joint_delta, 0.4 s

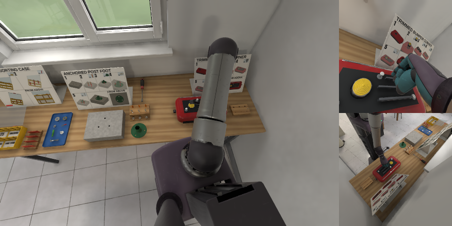R joints 29 70 -8 114 -9 -62 14, 471 -252 122, 33 -10 -94, 80 -50 34, 0, tips 21 44 80, 17 48 124, 6 43 75, -10 40 67, -23 38 60. Torso joints 848. Base. Camera 4 134 954, 45 -13 -88, -28 -96 0

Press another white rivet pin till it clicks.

R466533524476556497480500t501500500i500499500m500500500r500500500l500500500
